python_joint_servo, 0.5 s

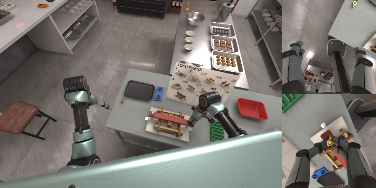R joints -15 32 105 33 -92 -118, 324 -373 948, -9 3 -100, -58 81 7, 7, tips 0 -13 144, 12 12 147, -12 10 146. L joints 9 -10 107 -11 -115 87, 448 193 1056, 0 0 -100, 0 -100 0, 126, tips 0 75 145, 12 -74 147, -12 -74 147. Torso joints 942. Base. Camera 121 -13 1689, 52 -9 -85, -17 -99 0
right.servo_j([-0.264, 0.555, 1.834, 0.573, -1.612, -2.051])
right.gripper.move(0.007)
right.move_thumb(0.000, -0.013, 0.144)
right.move_index(0.012, 0.012, 0.147)
right.move_middle(-0.012, 0.010, 0.146)
left.servo_j([0.154, -0.168, 1.860, -0.184, -2.010, 1.518])
left.gripper.move(0.126)
left.move_thumb(0.000, 0.075, 0.145)
left.move_index(0.012, -0.074, 0.147)
left.move_middle(-0.012, -0.074, 0.147)
torso.move(0.942)
base.move(0.000, 0.000, 0.000)

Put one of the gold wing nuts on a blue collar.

right.servo_j([-0.274, 0.571, 1.828, 0.602, -1.580, -1.820])
right.gripper.move(0.000)
right.move_thumb(0.000, 0.005, 0.135)
right.move_index(0.012, -0.006, 0.139)
right.move_middle(-0.012, -0.003, 0.140)
left.servo_j([0.155, -0.168, 1.858, -0.184, -2.010, 1.518])
